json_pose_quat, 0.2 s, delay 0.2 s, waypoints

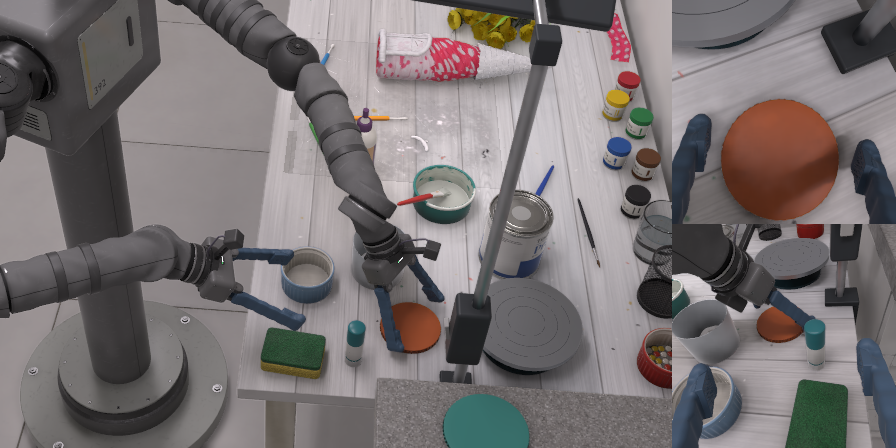R 573 -217 165, 72 49 -48, 56 -83 0, 124. L 761 -82 32, 49 -9 -87, -17 -98 0, 124. Camera 1015 -1168 1471, -25 63 -74, 91 42 6
{"right": {"position": [0.573, -0.217, 0.165], "rotation": [0.150, -0.823, -0.253, -0.485], "gripper": 0.124}, "left": {"position": [0.761, -0.082, 0.032], "rotation": [0.022, 0.962, -0.085, 0.258], "gripper": 0.124}}

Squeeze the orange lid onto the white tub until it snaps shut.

{"right": {"position": [0.572, -0.217, 0.166], "rotation": [0.150, -0.825, -0.253, -0.483]}, "left": {"position": [0.761, -0.081, 0.019], "rotation": [0.021, 0.963, -0.078, 0.257]}}
